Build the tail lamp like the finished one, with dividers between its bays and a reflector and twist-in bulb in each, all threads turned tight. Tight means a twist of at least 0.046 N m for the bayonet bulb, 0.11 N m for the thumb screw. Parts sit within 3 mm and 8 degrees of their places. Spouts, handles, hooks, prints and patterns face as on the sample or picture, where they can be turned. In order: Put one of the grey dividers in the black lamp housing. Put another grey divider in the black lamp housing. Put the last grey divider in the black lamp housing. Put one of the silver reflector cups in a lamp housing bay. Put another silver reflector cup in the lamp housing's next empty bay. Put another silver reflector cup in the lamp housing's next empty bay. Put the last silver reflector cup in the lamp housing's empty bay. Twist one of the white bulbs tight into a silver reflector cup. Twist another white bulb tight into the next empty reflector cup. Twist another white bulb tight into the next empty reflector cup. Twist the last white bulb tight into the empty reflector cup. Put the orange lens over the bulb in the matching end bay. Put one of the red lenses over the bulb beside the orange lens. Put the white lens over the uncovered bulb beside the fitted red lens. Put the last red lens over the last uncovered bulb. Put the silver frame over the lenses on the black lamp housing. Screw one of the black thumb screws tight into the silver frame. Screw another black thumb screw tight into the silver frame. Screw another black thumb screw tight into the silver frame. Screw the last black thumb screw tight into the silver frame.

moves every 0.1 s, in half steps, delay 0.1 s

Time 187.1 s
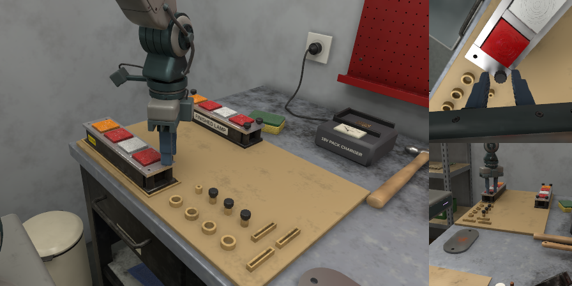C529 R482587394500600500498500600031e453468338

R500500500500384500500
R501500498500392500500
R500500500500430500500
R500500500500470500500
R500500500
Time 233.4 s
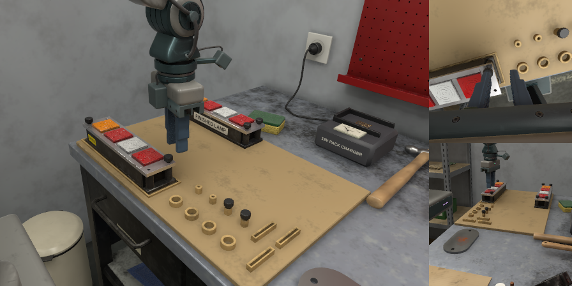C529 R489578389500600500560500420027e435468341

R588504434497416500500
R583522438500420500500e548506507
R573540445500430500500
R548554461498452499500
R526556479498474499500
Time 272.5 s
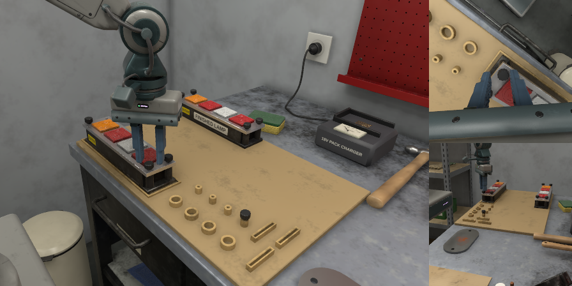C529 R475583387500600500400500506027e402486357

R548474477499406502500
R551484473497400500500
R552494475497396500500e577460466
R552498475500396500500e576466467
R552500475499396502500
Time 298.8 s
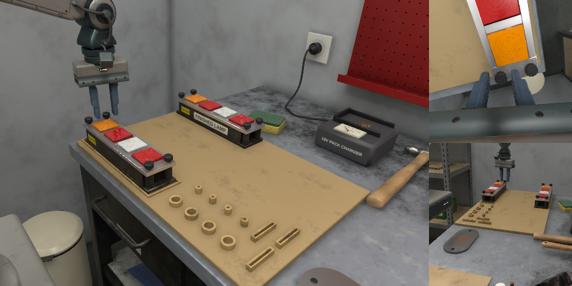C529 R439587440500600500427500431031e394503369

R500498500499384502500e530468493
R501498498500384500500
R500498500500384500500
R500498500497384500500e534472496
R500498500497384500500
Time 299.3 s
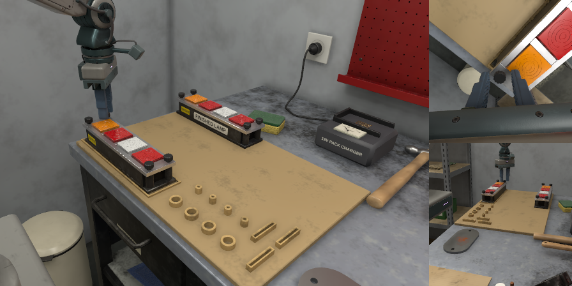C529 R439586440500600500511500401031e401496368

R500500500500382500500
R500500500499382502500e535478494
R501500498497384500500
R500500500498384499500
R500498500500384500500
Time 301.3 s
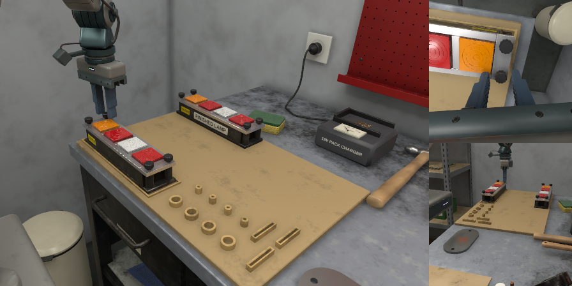C529 R439586440500600500412500547031e437483365

R500500500500472500500
R500500500
R500500500500500500480
hold
hold
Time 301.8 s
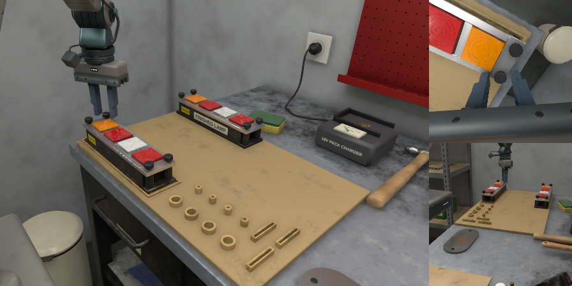C529 R439586440500600500404500527017e439483365

hold
R500500500500508500500
R500500500500546500500
R500500500500588500490
R501500498500612500500e464502500
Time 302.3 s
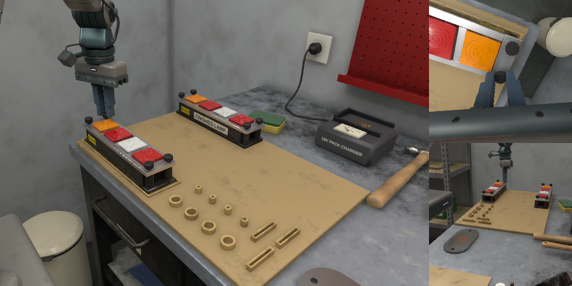C529 R439586440500600500411500546016e438483365

R501500498500616500500
R501500498501616498500
R501500498501616498500
R501500498501616498500e464506500
R501500498500616500500
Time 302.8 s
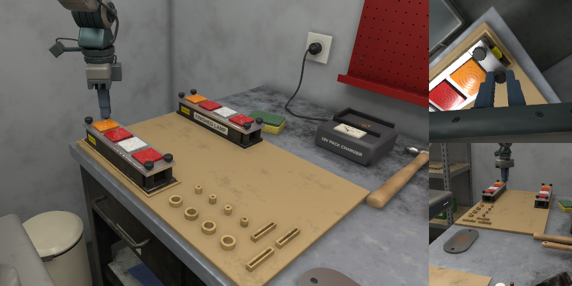C529 R439586440500600500493500600016e430484365

R503500500500618500500
R503500500501618498500e463508502
R504500498501616498500
R502500497501616498500
R502500497501616498500e460512502
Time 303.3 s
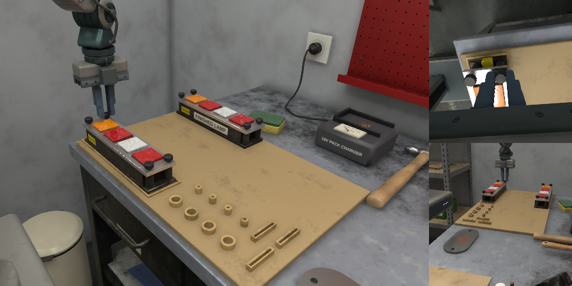C529 R439586440500600500582500558016e421486366

R502500497501616498500
R502500497501616498500
R502498497501618498500e460518502
R502498497501618498500
R502498497501616498500
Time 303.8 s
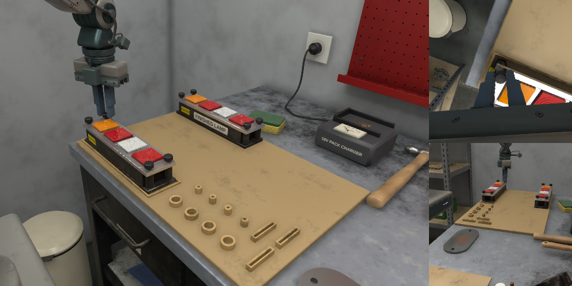C529 R439587441499600500591500459016e412489367

R502498497501616498500e459524504
R502498497501616498500
R501498498501616498500
R501498498501616498500e462530506
R501498498501618498500
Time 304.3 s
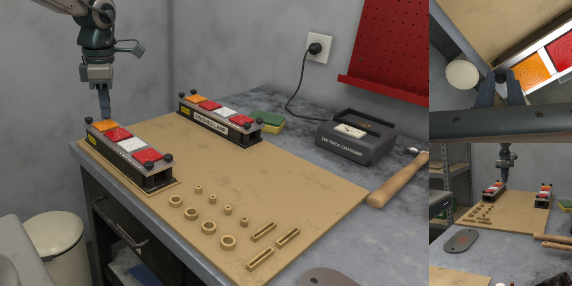C529 R439587441500600500503500400016e401497368

R501498498501618498500
R501498498501616498500e467532507
R501498498501616498500
R501498498501616498500
R501498498501610498500e471532505
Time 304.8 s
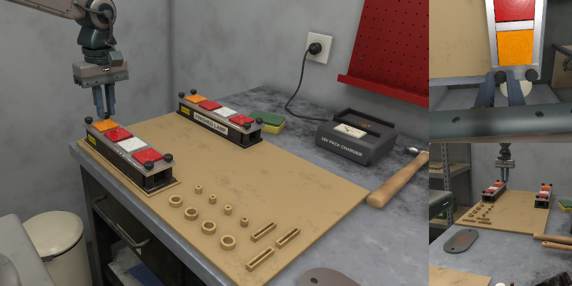C529 R439587440500600499422499438016e394503370

R501498498501572498500
hold
R503498500501504498500
hold
R503498500501500498515
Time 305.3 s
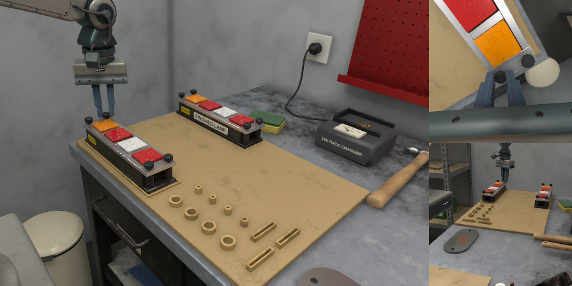C529 R439587440500600499403499475016e391508371

hold
hold
R498500499
R498500499500492500500
R501500498500454500500
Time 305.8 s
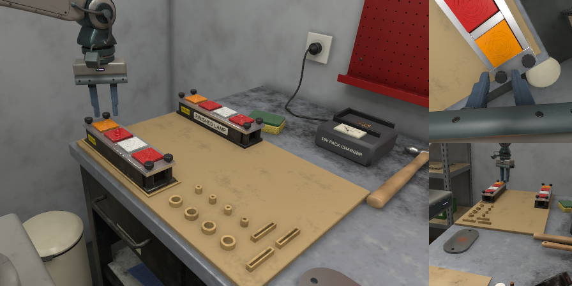C529 R439587440500600500403500475031e390507371

R501500498500412500500e519476495
R501498498499388502500
R500498500497384500500
R499498502497384500500e530470493
R500500500500384500500
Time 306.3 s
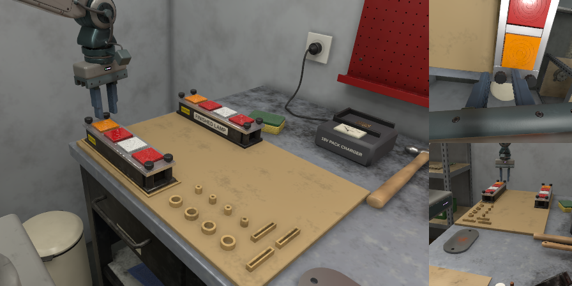C529 R440586440500600500451500413031e396501369

R500498500500384500500e530472493
R501498498499384502500
R500500500497382500500
R500500500498382499500e534476496
R500498500498384499500
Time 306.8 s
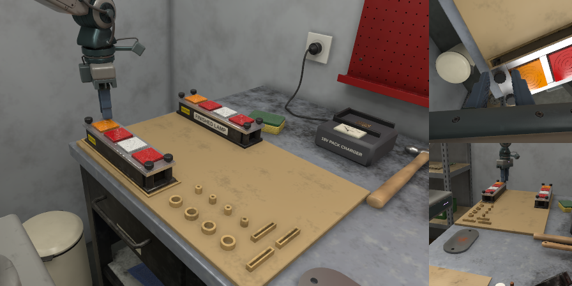C529 R440586440500600500559500419031e406493367

R498498499499384502500
R502500501499384502500e538480496
R503500500497384500500
R498500499498384499500
R500500500500384500500e534484496
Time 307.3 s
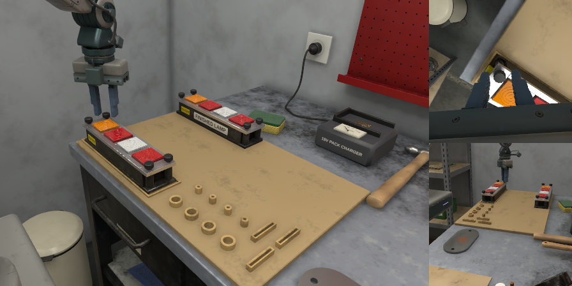C529 R439586440501600500600499508031e415488366

R501498498499384502500
R500500500497384500500
R499500502497384500500
R500500500500384500500e530492498
R500500500500384500500
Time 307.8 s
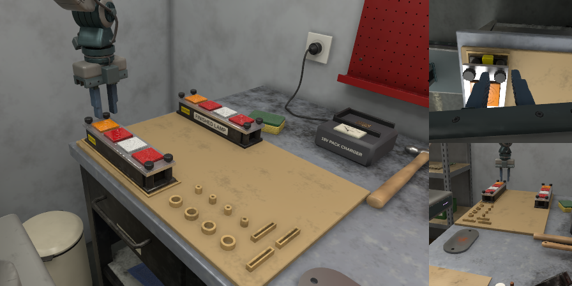C529 R439586440500600499553500585031e423485366

R498500499500382500500
R500500500499382502500
R501500498499384502500e531494499
R500500500500384500500
R498500499500384500500
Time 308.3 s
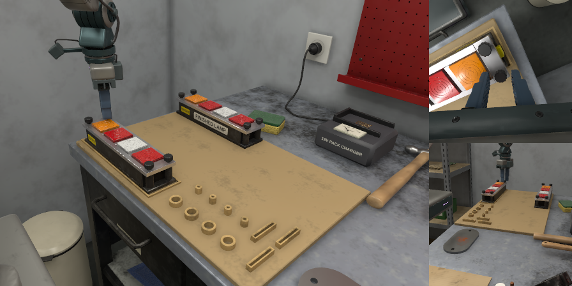C529 R440586440500600500455500589031e431483365

R500500500498384499500
R503500500498392499500e527500501
R500500500500430500500
R498500499499472502500
hold
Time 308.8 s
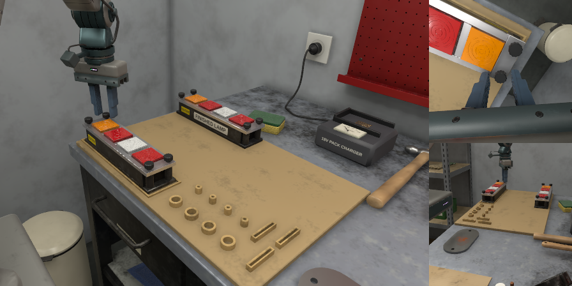C529 R439586440500600500404500527031e438483365

R500500500500500500480
hold
hold
hold
R500498500500508500500
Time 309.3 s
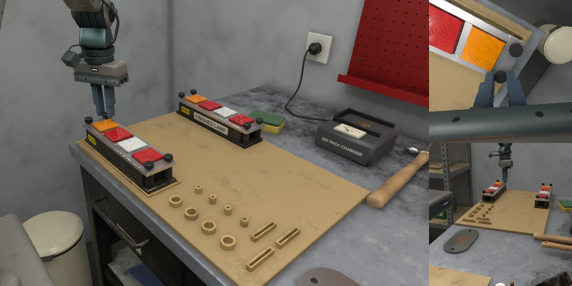C529 R439586440500600500404500527017e438483365

R500500500500546500500
R500500500502588501490
R500500500502612501500e466500499
R500500500503616500500
R500500500501616498500
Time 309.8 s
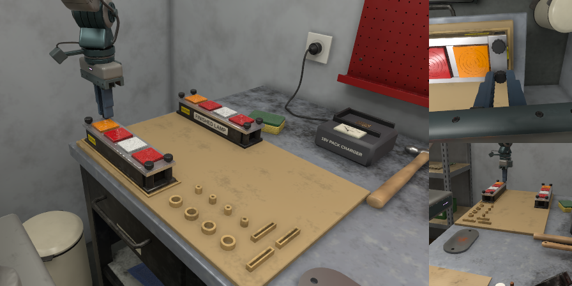C529 R439586440500600500437500577016e435483365

R501500498500616500500
R501500498500616500500e466506502
R501500498501616498500
R501498498501616498500
R501498498501616498500e463510502
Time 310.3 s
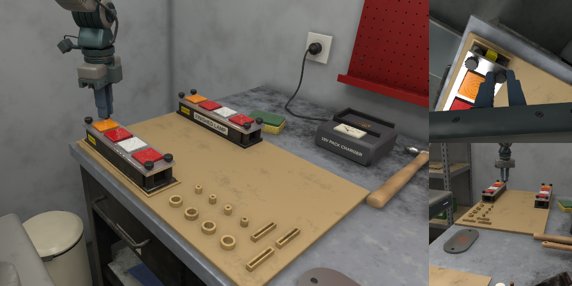C529 R439586440500600500533500594016e426484365

R503498500503618500500
R503498500503618500500
R503498500503616500500e463512502
R503498500501616498500
R502500501501618498500
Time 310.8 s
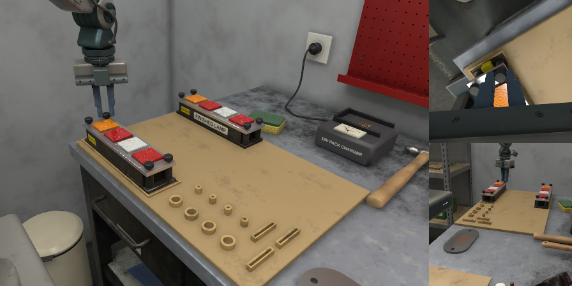C529 R439586440500600500598500521016e417487366

R502500501501618498500e461520505
R503500500503618500500
R503500500501618498500
R503500500501620498500e461526505
R503500500501620498500
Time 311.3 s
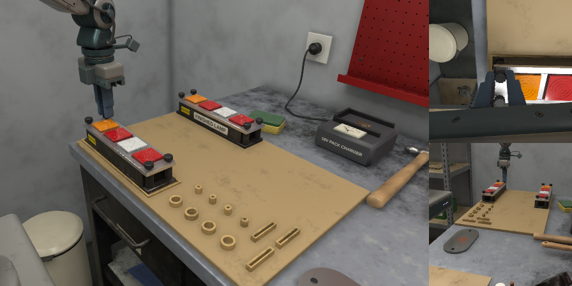C529 R439586440500600500569500428017e408491367

R502500497501620498500e460530507
R501500498502618501500
R501500498500618500500
R501500498500620500500e464534508
R498500499501620498500
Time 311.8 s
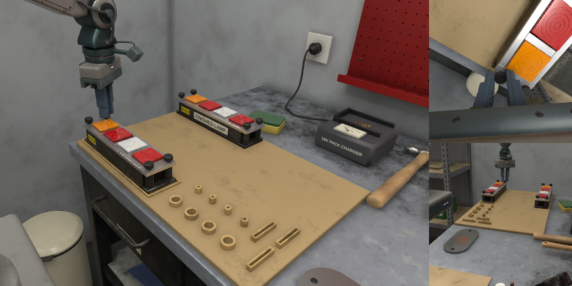C529 R440586440500600499473499404017e399498369

R497500500503618500500
R500500500503616500500e470534507
R503500500503612500500
R500500500501574498500
R502500501
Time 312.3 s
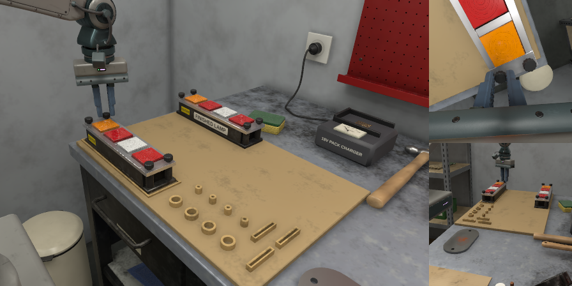C529 R439586440500600500404500473016e390507370

R502500501500506500500
hold
hold
R501500498501498498511
hold
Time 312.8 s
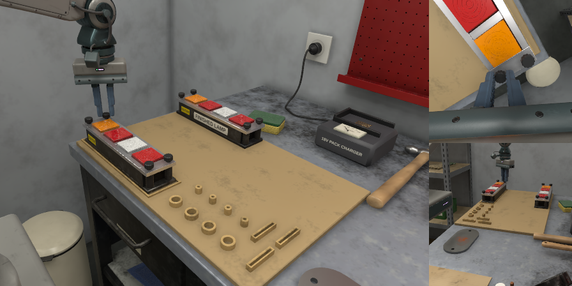C529 R439586440500600500403500476016e390508371

hold
R500500500
R500498500
R500484500
R500464500
R495434496
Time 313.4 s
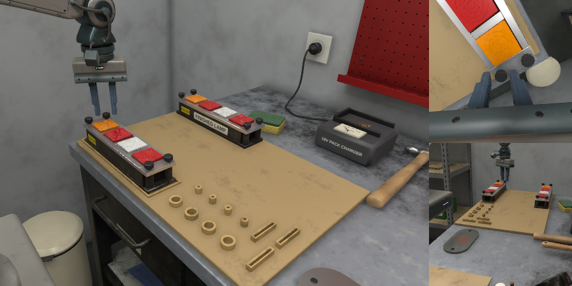C529 R439584440501600500403501475027e390507370

R490410490e502466474
R476400479e493460460
R466408469e487460452
R468432470
R477458477
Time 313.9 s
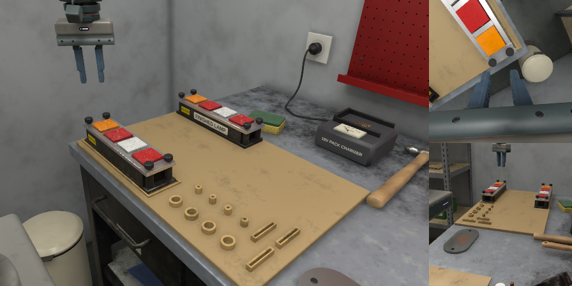C529 R434563436500600501403501475027e389498362

R490482490
R495494496
hold
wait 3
R502502501
R500504503
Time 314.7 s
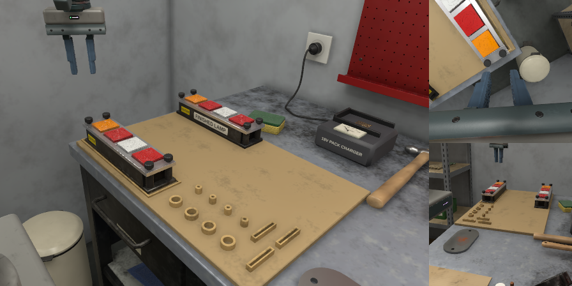C529 R432559434500600500403500475027e388495357

hold
hold
hold
hold
hold
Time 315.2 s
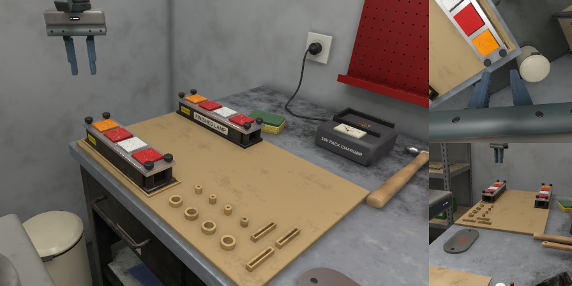C529 R432560434501600500403501475027e388496358

hold
hold
hold
hold
hold
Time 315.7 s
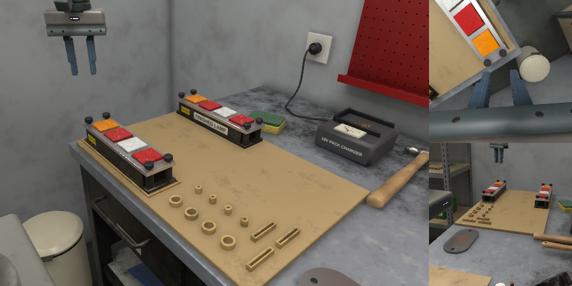C529 R432560434500600500403500475027e388496358

done
